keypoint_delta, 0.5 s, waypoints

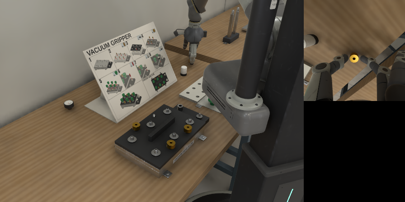R 214 677 1410, 0 100 0, 4 0 100, 35, tips 0 -30 176, 30 122 160, 0 28 178, -30 122 159. Base. Camera 1510, 0 56 83, 100 0 0

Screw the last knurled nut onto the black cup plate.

R499505500503501525501500477t500506500i500504497m500491500r500504497 B500500500
